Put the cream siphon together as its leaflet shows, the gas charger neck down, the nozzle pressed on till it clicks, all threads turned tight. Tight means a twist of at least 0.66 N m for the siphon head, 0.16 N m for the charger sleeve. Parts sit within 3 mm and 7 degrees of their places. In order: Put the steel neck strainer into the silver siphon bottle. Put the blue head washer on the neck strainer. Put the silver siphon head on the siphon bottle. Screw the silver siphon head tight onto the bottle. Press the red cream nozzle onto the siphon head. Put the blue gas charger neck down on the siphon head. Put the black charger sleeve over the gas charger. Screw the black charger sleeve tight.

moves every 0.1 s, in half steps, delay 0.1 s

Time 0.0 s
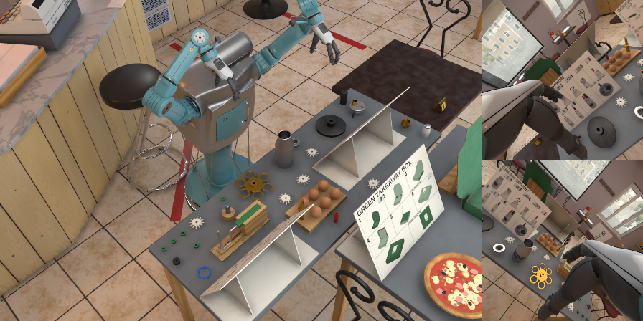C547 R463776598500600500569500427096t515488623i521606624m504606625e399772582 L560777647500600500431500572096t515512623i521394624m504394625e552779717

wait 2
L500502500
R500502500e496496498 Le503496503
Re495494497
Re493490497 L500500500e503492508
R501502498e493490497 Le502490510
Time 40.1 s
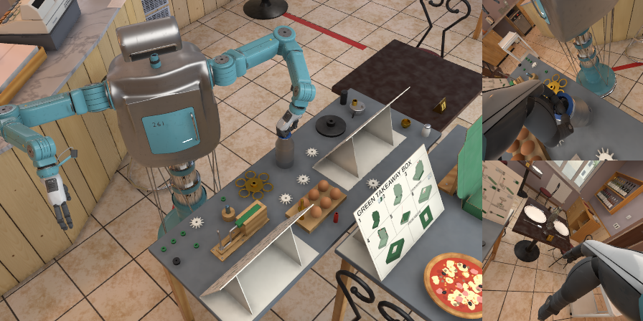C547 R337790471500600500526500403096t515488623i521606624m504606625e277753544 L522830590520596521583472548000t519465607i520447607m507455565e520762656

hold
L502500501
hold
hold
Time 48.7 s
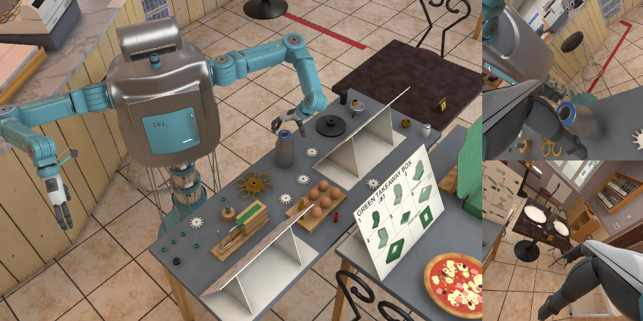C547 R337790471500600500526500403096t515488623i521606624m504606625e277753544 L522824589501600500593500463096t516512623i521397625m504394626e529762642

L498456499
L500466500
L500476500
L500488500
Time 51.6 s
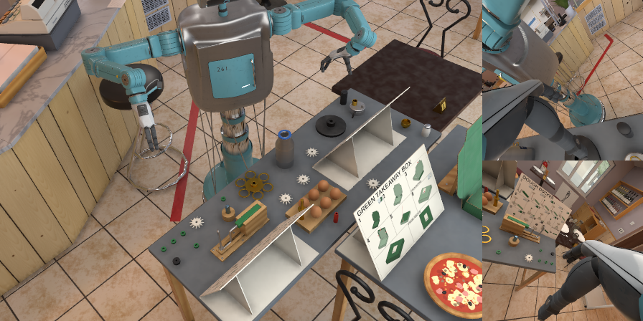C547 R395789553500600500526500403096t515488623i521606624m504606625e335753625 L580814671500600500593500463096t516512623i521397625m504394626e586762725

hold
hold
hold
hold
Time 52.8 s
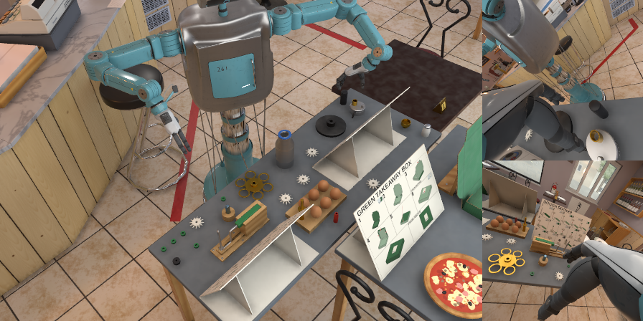C547 R423802559529595512537500407096t515488623i521606624m504606625e339754619 L599838669499600500599501489085t515503625i521404627m504403626e590762717

R611552522514486465500 L545568494499484497500i500496499
R611554522514488465500 L526550497499490497500i501497499
R610552524516488465500 L509528500t500501500
R612552525518486466500e563532441 L502510501
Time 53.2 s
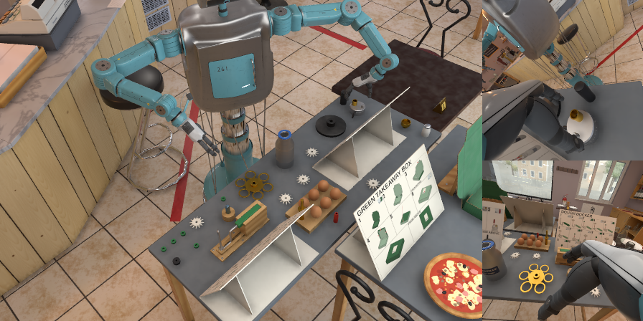C547 R447813565549584525545500411096t515488623i521606624m504606625e347756608 L608851668500600500600500500085t515503624i521403627m504403626e593764706

R613552523518486466500e571540442
R613554521518488466500e578550446 Lt500498501i500492498
R613554521520488467500 Lt500494501i500495499m500501500
R613556521519488469500 Lt501500500i500497499
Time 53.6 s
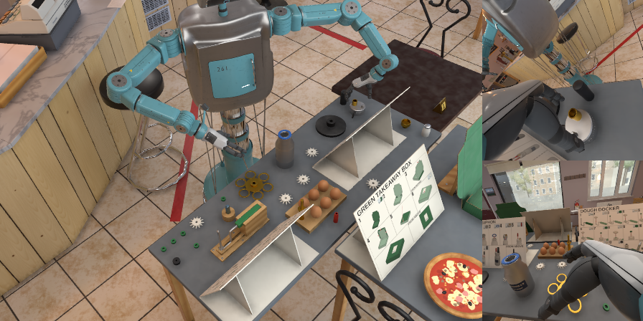C547 R471823571563566541554501416096t515488623i521606624m504606625e362765596 L607851668500600500600500500086t515503625i521401626m504403626e593764706

R612556521519488469500 Lt500501499i500501499
R609558522521490470500 Lt500503499i500502499
R604562519520490472500 Lt500501500i500499500
R591564518517492477500 Lt500501500i500501500
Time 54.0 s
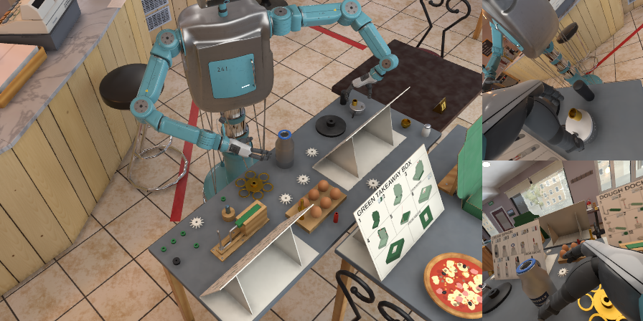C547 R494833576570545555561501421096t515488623i521606624m504606625e378794596 L607851668500600500600500500085t515503624i521402625m504403626e593764706

R556560513511496485500 Li500502500
R523550506503498493500 Li500501500
R504532500 L500500500i500500499
hold
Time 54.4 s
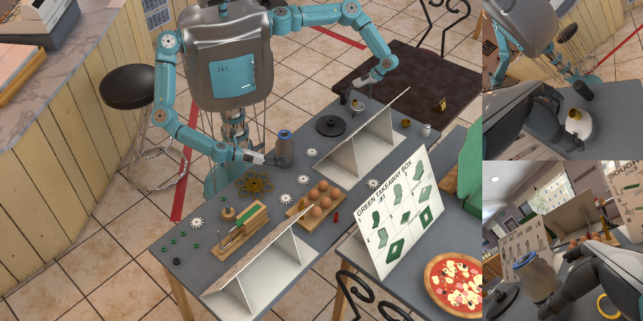C547 R504844578572534561565500424096t515488623i521606624m504606625e394812605 L608851668500600500600500500086t515503624i521402626m504403626e593764706

R500502500500502500500 Li500501500
hold
hold
hold
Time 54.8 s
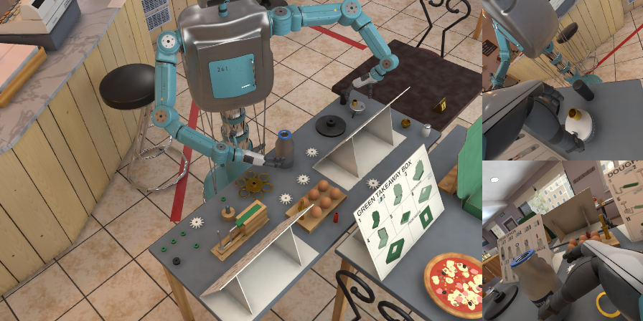C547 R504845578572534560564500423096t515488623i521606624m504606625e395813606 L608851668500600500600500500085t515503624i521403626m504403626e593764706

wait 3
R499500497 L498500499
hold
R501498498
hold
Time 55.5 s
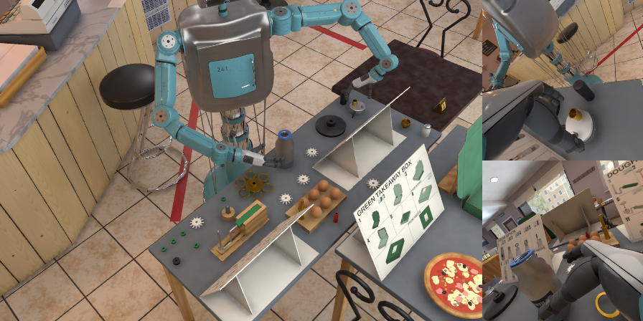C547 R504845578572534560564500423096t515488623i521606624m504606625e395813606 L607851668500600500600500500085t515503624i521403626m504403626e593764706

R500500500
hold
R505504504t500505501i500495501m500495500 L501504498
R513508510 L502514496
R523512517t500504501i500495501m500495500 L502526496
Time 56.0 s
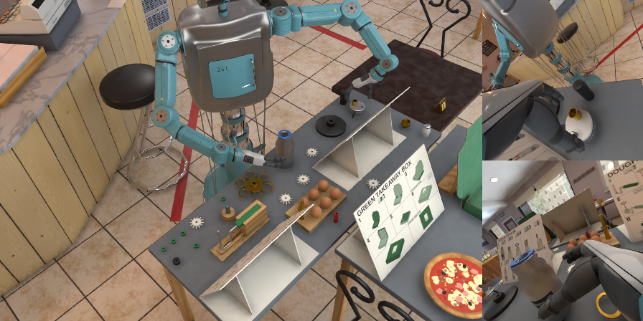C547 R505845579572534560564500423096t515491624i521602625m504604625e396813606 L607852668500600500600500500085t515503624i521403626m504403626e593764706

R530516525t500504501m500499500e522506504 L503536499
R537518530t500509502i500495501m500498500e526506505 L500542500
R535518529t500502500i500499500m500499500 L500542500
R531516528t500504501i500497501m500498501 L500536500
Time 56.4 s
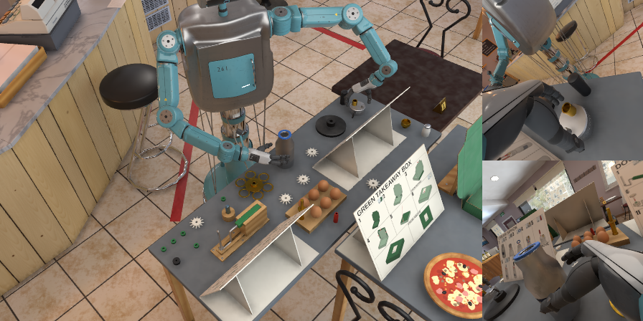C547 R511848584572534560564500423087t515497625i521598626m504601625e400814607 L608859667500600500600500500085t515503624i521403626m504403626e594766700

R526512521t500496499i500502499m500499500 L500528500
R521508516 L500522500
R517508515 L500518500
R512506512i500501500 L500514500
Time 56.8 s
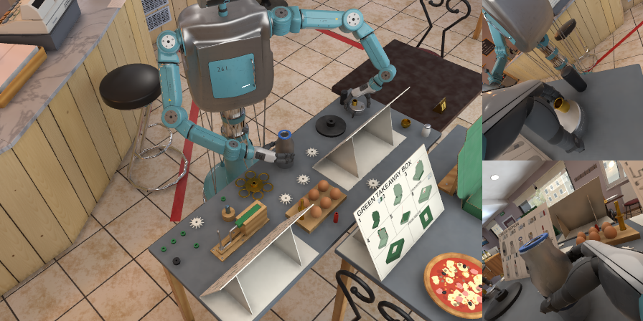C547 R516851588572534560564500423089t515495625i521598625m504599625e404816609 L608865667500600500600500500085t515503624i521403626m504403626e594769696

hold
hold
R500500500
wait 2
Rt500505500i500495500m500495500 Lt500495500i500504500m500504500
hold
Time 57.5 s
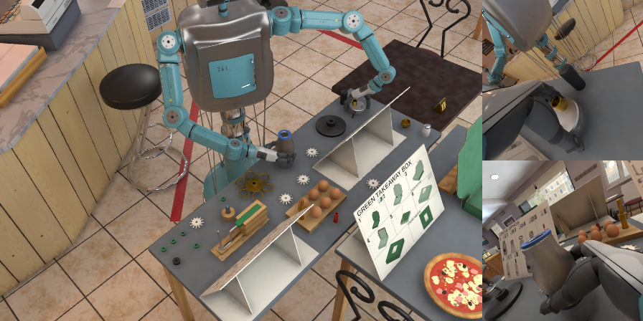C547 R517851589572534560564500423090t515494624i521599625m504599625e405816609 L608866667500600500600500500085t515503624i521403626m504403626e594770695

Ri500496500m500495500 Lt500495500i500504500m500505500
Rt500504500i500496500m500495500 Lt500495500i500504500m500505500
Rt500504500i500496500m500495500 Lt500495500i500504500m500505500
Rt500504500i500496500m500499500 Lt500495500i500504500m500505500
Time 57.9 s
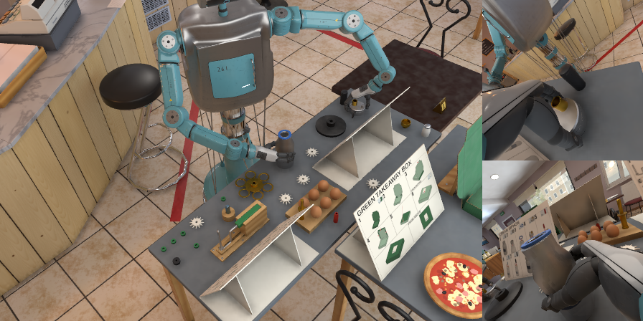C547 R517851589572534560564500423079t515500625i521594626m504594625e405816609 L608866667500600500600500500074t515497624i521408626m504409626e594770695

Rt499500500i500501500 Lt500496500i500504500m500505500
Rt500512501i500493501m500496500 Lt500501500i500504500m500505500
Rt501525499i500484500m500491499 Lt500494500i500503500m500502499
Rt502535497i499477499m500487499 Lt501481499i500510500m500505499
Lt502467496i499517499m500508499
Rt502534496i499477499m500487499 Lt502465494i499520498m500511498
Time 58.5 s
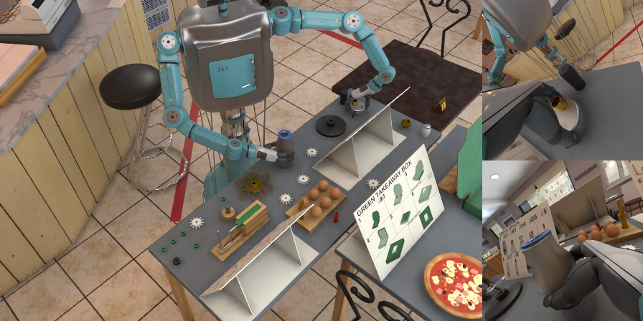C547 R517851589572534560564500423072t515504625i521591626m504592625e405816609 L608867667500600500600500500065t515493624i521413626m504414625e594770695

Lt502465494i499522498m501514498
Li499523498
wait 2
L500476500500496500500
L500448500500488500500
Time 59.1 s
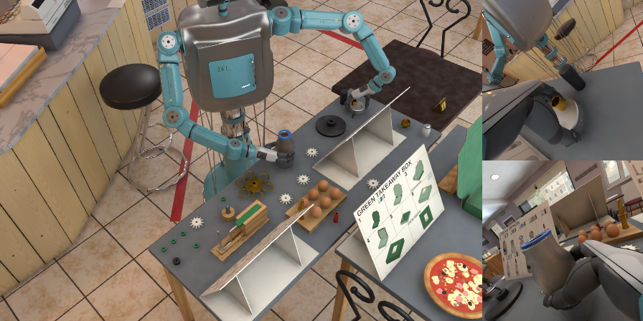C547 R517851589572534560564500423072t515504625i521591626m504591625e405816609 L608866667500600500600500500063t516492625i521413626m504414625e594770695

L497418497500474500500
L490402489500460500500
L469404466500450500500
L450418442499444502500
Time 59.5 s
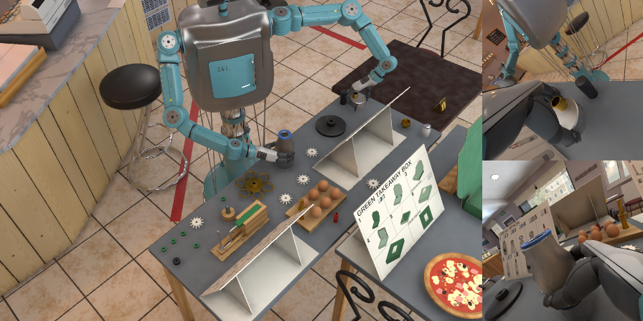C547 R517851589572534560564500423072t515504625i521591626m504591625e405817610 L607852666500600500599500517063t516492625i521413626m504414625e592764708

L435436422499442502500
L427450414499444502500
L424458412499448502500
L422462411499448502500
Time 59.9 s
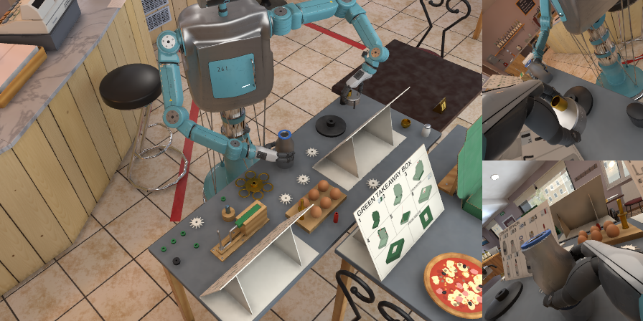C547 R517851589572534560564500423072t515504625i521591626m504591625e405817610 L595838652501600500584499554063t516492625i521413626m504414625e589760719

L421464413499448502500t501466494
L419464414499448502500
L417466418499450502500
L417468422497452501500
